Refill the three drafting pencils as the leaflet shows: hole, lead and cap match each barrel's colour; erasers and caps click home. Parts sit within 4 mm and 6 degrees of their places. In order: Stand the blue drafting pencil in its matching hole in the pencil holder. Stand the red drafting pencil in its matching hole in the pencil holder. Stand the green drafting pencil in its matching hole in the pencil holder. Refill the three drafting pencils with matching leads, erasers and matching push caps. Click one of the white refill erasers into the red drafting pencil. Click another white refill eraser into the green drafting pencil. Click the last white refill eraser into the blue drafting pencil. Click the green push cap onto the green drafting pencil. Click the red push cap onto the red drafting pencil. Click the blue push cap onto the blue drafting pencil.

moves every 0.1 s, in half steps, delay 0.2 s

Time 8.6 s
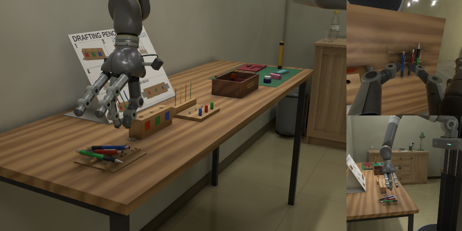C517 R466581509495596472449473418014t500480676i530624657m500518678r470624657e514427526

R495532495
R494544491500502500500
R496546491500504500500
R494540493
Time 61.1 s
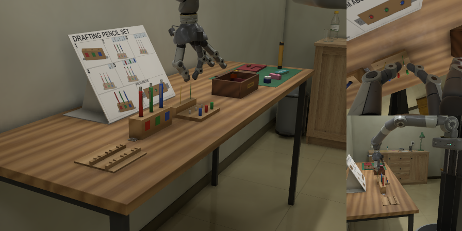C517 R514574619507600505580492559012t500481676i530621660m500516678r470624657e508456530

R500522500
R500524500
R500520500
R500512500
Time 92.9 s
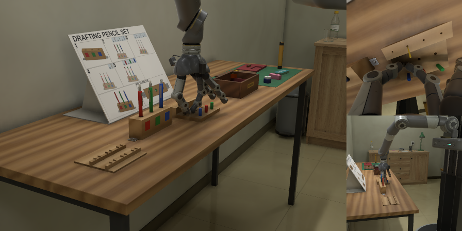C517 R512596592500600500580500559004t500485676i530625657m500512678r470624657e501460520

Rt500502499i500498502m500496498r500499501
Rt500504498i500493506m500493497r500493506
Ri500493506
Rt500505498i500492506m500493497r500492506
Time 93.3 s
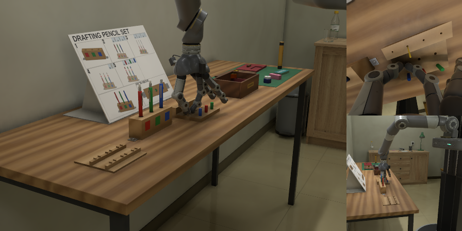C517 R512596592500600500580500559002t500486676i530623659m500511678r470622659e501460520

Ri500492506r500492506
Ri500492506r500492506
R500500500i500492505r500492505
R500496500i500492505r500492505
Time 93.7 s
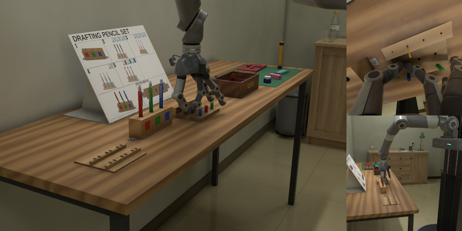C517 R512596592500600500580500559001t500486676i530614666m500510677r470613666e501460520

R500490500i500493504r500493504
R500470500i500493504r500493504
R500450500
R497434497
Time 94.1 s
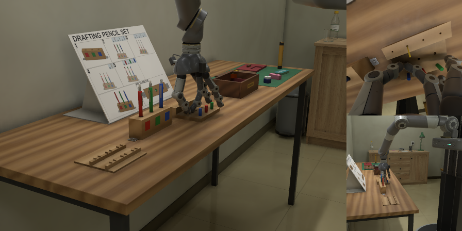C517 R512594592500600500580500559001t500486676i530605671m500510677r470604672e501457520

R492424490
R474418473
R457418454
R439422437
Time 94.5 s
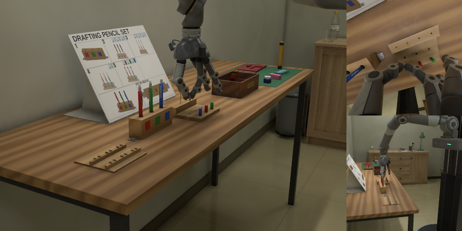C517 R509577589500600500581500559001t500486676i530601673m500510677r470601674e499444513

R431428427
R433446428
R442466439
R461484461
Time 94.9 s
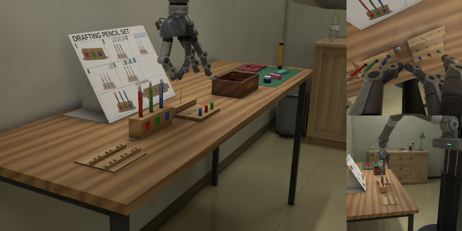C517 R497562576500600501581500559001t500486676i530601673m500510677r470600674e496431496

R479494480
hold
hold
hold
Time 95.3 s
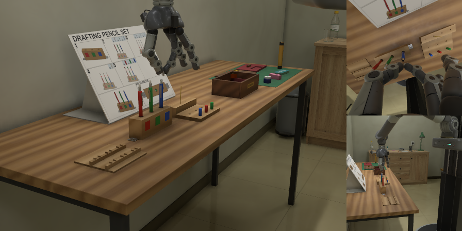C517 R490559568500600500581500559001t500486676i530601673m500510677r470600674e495429490

hold
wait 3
R498502500498500502500
R498504502495500507500e503502514
R497506505494500510500
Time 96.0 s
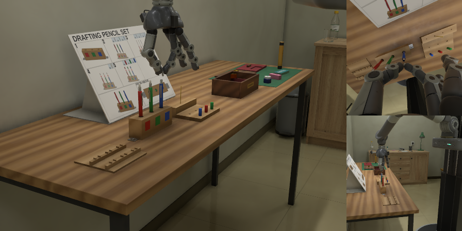C517 R490559568500600500580500559001t500486676i530601673m500510677r470600674e495429491

R497508505492500510500
R498506502
R500504502
R500506500
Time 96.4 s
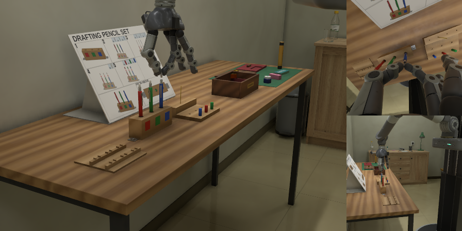C517 R489560569494600495580508559001t500486676i530601673m500510677r470600674e497429496

R500508500
R500506500
R500504500
hold
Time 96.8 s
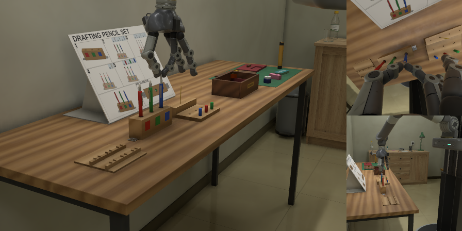C517 R489562569494600495580508559001t500486676i530601673m500510677r470600674e496430496

hold
hold
R500502500t500506497i500497501m500492497r500498501
R500504500t500507497i500496502r500496502
R500508500i500496502r500496502
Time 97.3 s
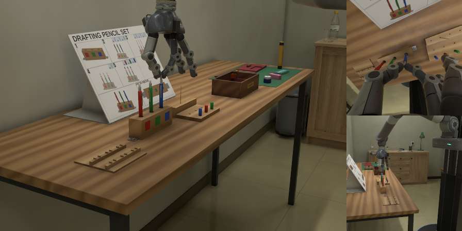C517 R489562569493600495580508559000t500486675i530600674m500510677r470600674e496431497

R500512500m500491497r500496501
R500510500
R500508500
R502506498i500498501
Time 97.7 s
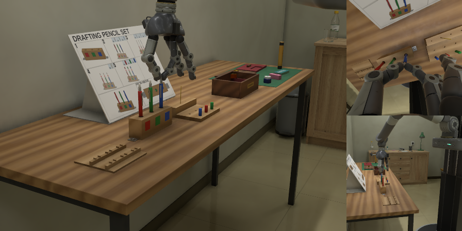C517 R489564569493600495580508559000t500487675i530596676m500510677r470595676e496432497

R502502498
R500496498
R500492500
R500490500
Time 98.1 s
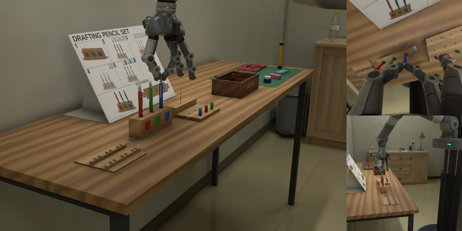C517 R489564569493600495580508559000t500487675i530595676m500510678r470595676e496431497

R500492500
hold
hold
hold
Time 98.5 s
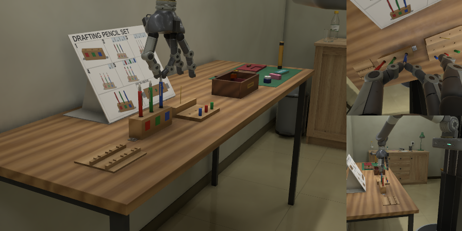C517 R489562569493600495580508559000t500487675i530595676m500510678r470595676e496430497

R500504500t500503499m500495498
R500510500t500501500m500499500
Rt500498500m500502500
R502500500t500497500m500503500
R502488500t500496500m500504500
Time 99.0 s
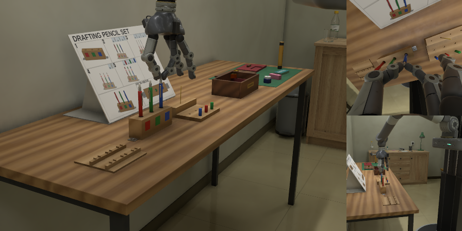C517 R489563569494600495580508559003t500485676i530595676m500512678r470595676e496431497

R505476503t500493500i500509496m500507500r500509496
R517464515500504500500i500517491r500519490
R535464531500506498500i500521487m500505500r500517490
R558490553502508498500i500518487r500516489
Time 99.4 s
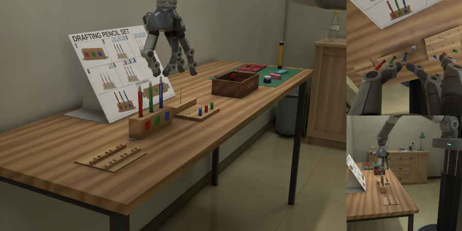C517 R491559571493600495581508558014t500480676i530603673m500518678r470604672e497428497

R576526568501510496500i500512491r500512491
R584558576501512496500i500508493
R586578578503512495500r500506495
R588588577505514495500i500502498
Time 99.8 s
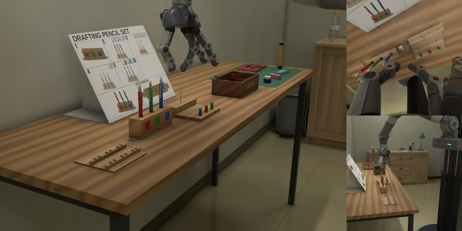C517 R506563585496600496585505552019t500478676i530623659m500520678r470621660e501433510

R588588575505514497500i500503497r500503498
R580580567503512497500i500503497
R567568557503510497500i500505496
R542544536i500505496
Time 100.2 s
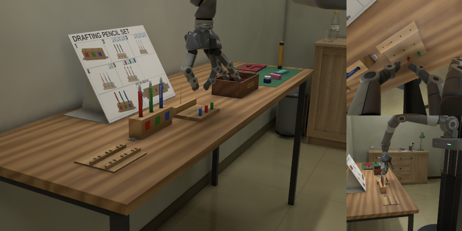C517 R527584603499600498590501543019t500478676i530619662m500520678r470625656e507451528

R520522516504502499500
R506506507i500503497
R500502502
hold
